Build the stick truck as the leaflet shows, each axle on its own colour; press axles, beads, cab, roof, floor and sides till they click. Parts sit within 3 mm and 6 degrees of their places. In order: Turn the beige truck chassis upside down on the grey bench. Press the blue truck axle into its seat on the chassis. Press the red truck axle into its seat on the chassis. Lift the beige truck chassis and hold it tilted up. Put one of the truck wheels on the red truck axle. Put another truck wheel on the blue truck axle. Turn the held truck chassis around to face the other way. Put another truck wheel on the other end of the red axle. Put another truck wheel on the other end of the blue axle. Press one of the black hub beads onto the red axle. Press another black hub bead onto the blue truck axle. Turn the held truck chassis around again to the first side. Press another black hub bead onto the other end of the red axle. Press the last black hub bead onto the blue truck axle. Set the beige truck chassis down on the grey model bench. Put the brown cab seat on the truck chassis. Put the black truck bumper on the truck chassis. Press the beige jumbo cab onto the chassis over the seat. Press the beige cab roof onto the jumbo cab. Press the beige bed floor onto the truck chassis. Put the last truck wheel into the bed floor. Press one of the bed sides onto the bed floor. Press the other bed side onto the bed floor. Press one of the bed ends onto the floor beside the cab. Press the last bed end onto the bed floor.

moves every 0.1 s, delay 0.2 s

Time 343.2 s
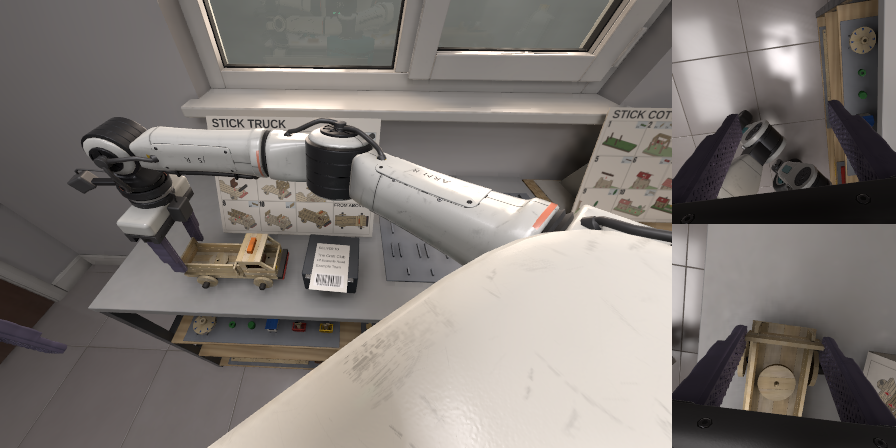C549 R416607320486599500502500600073e500543315 L399590255500600499502501600087e376527185 E467549

R500505500
R500505500
R500504500
hold
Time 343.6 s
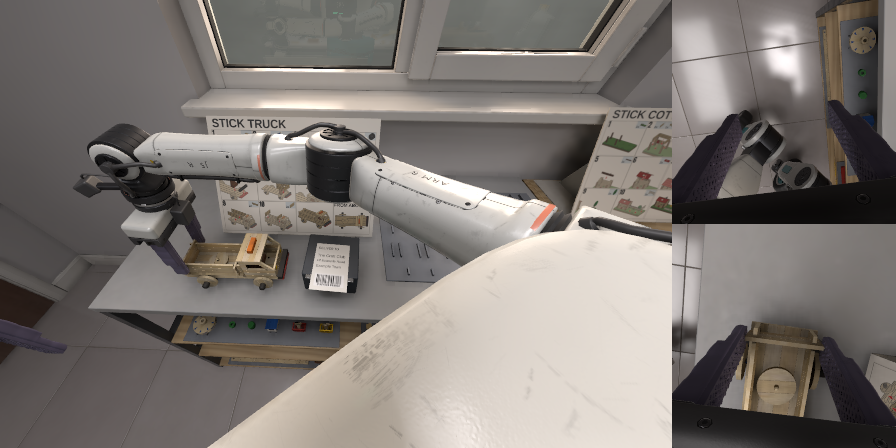C549 R416609320486599500502500600073e500544315 L399590255500600499502501600087e376527185 E467549

hold
R500500500500501501510
hold
R500500500500500500500
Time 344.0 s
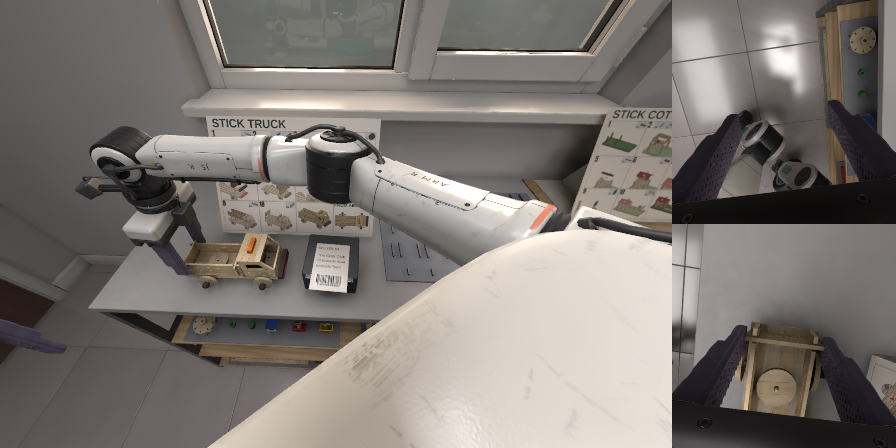C549 R415610320486599500502500600073e500544315 L399590255500600499502501600087e376527185 E467549

hold
R500499500
R500494500
R500487500
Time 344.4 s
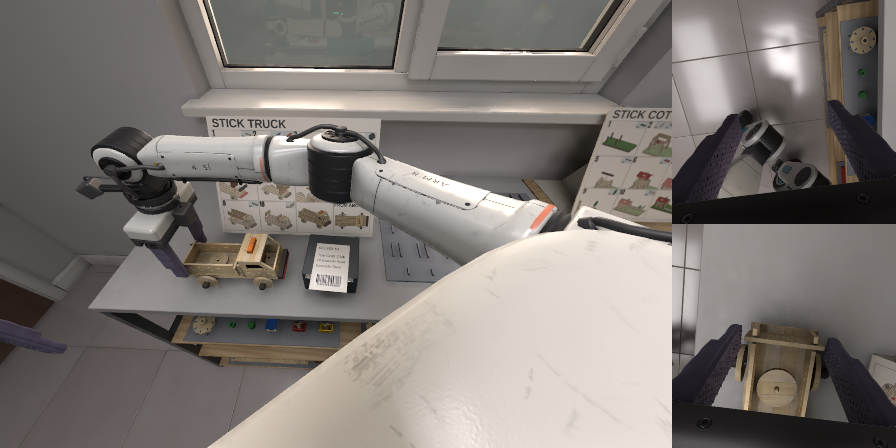C549 R416610320486599500502500600083e500544315 L399590255500600499502501600087e376527185 E467549

R502478500
R506472500
R515473501
R526480502
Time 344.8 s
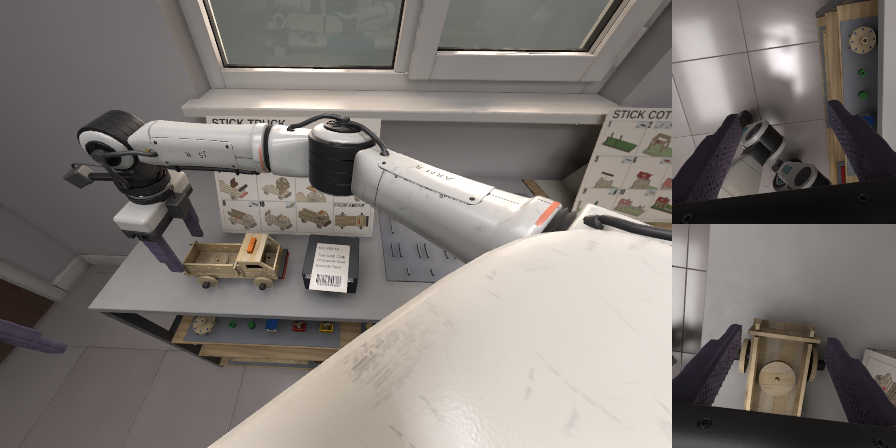C549 R416603320486599500502500600083e501542316 L399590255500600499502501600087e376527185 E467549

R539484502
R550486503
R556487504
R558487503
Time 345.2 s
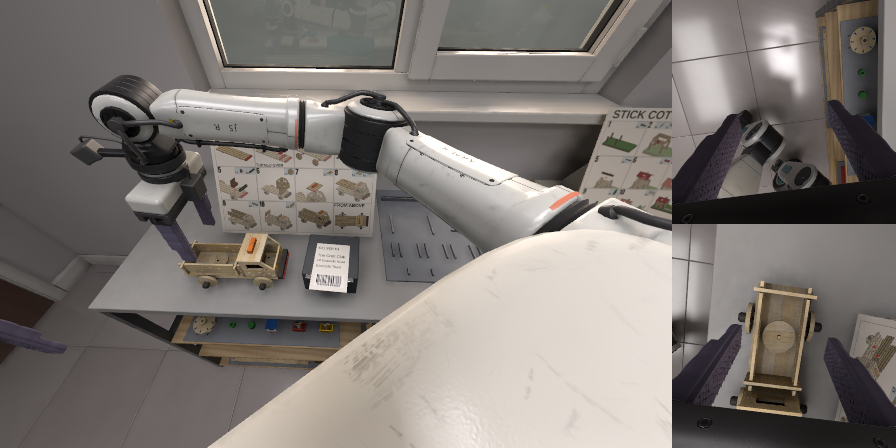C549 R430594321485599501502500600083e511538324 L399590255500600499502501600087e376527185 E467549

R560486503
R560486503
R556487503
R552488503
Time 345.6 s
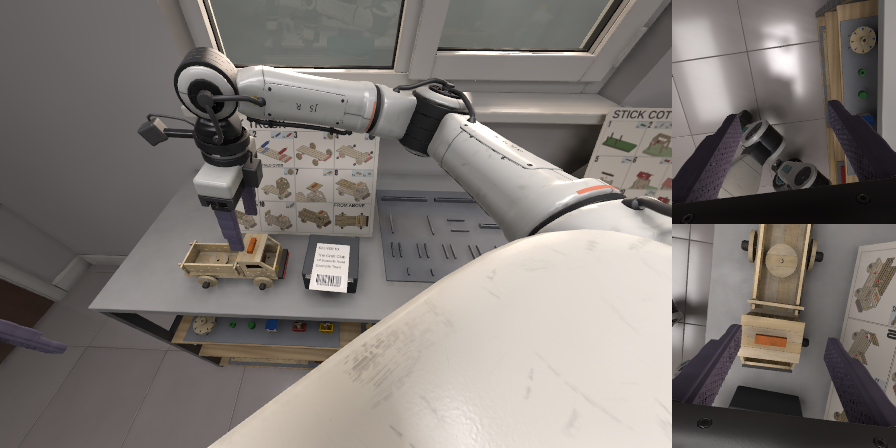C549 R455587323485599501502499600083e535538334 L399590255500600499502501600087e376527185 E467549

R542491502
R530494501
R517497501
R507499501
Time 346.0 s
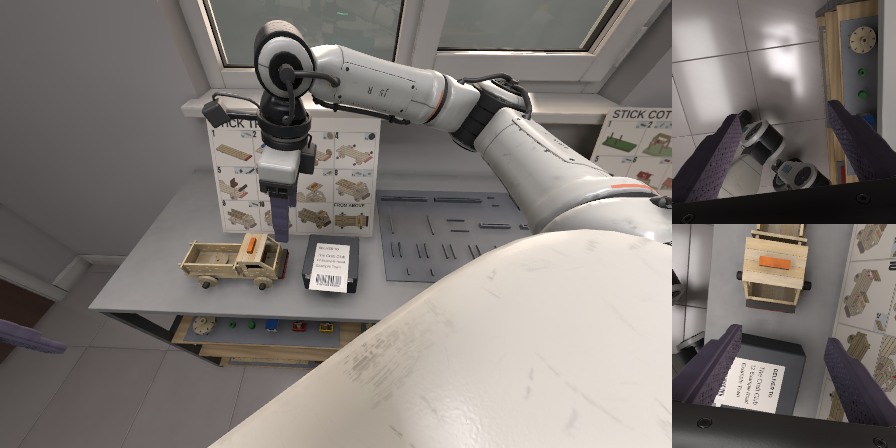C549 R476583324485599501502500600083e556537336 L398590255500600499502501600087e375527185 E467549

hold
hold
hold
hold
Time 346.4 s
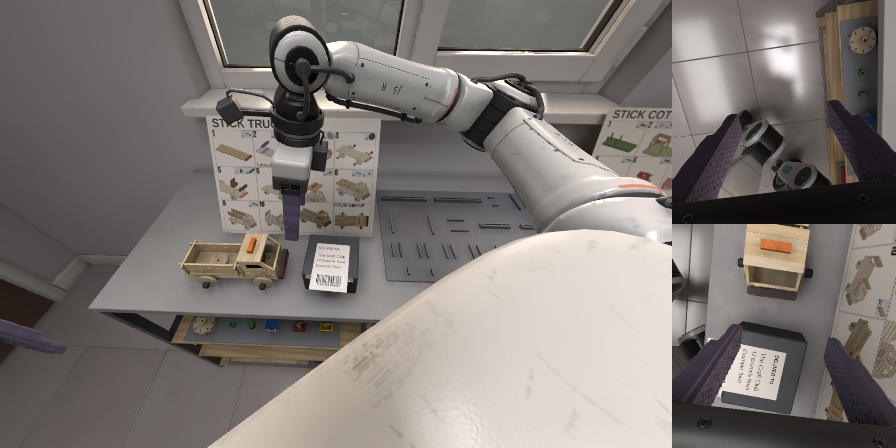C549 R479582324486599500502500600083e560536336 L399590255500600499502501600087e376527185 E467549

hold
hold
hold
hold
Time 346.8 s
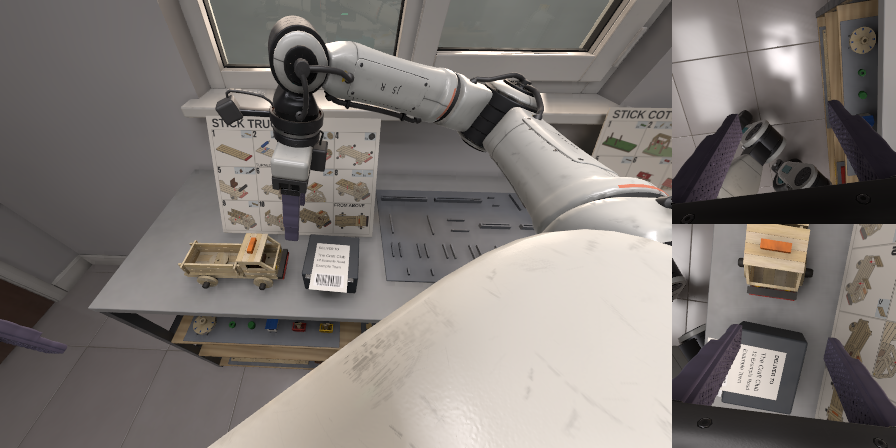C549 R479582324486599500502500600083e560536336 L399590255500600499502501600087e376527185 E467549

hold
hold
hold
hold
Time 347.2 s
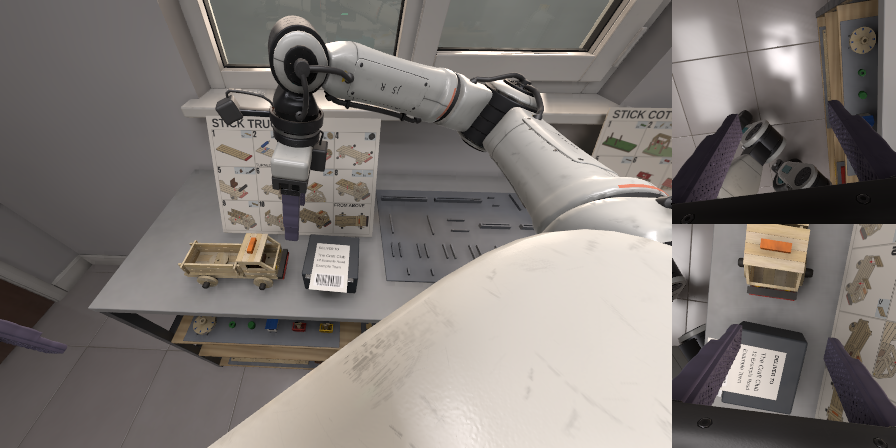C549 R479582324486599500502500600083e560536336 L399590255500600499502501600087e376527185 E467549

done
